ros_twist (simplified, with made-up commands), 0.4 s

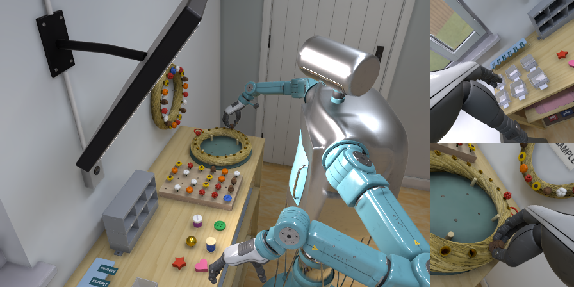R 371 -642 49, 2 0 -100, 98 20 2, 13, tips 12 33 123, 24 59 125, 8 63 126. L 321 444 272, 0 0 -100, -100 0 0, 96, tips 15 12 123, 21 -106 124, 4 -106 125. Base. Camera 333 990 1026, 6 -83 -56, -100 -7 -1

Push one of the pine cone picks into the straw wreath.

right_twist: {linear: {x: 0.009, y: 0.000, z: 0.031}, angular: {x: 0.00, y: 0.00, z: 0.00}}
right_gripper: {position: 0.018}
right_thumb: {thumb_x: -0.013, thumb_y: -0.071, thumb_z: 0.027}
right_index: {index_x: 0.007, index_y: 0.035, index_z: 0.012}
right_middle: {middle_x: 0.006, middle_y: 0.044, middle_z: 0.016}
left_twist: {linear: {x: 0.000, y: 0.000, z: 0.000}, angular: {x: 0.00, y: 0.00, z: 0.00}}
left_gripper: {position: 0.096}
left_thumb: {thumb_x: 0.000, thumb_y: 0.000, thumb_z: 0.000}
left_index: {index_x: 0.000, index_y: 0.000, index_z: 0.000}
left_middle: {middle_x: 0.000, middle_y: 0.000, middle_z: 0.000}
cmd_vel: {linear: {x: 0.000, y: 0.000}, angular: {z: 0.000}}
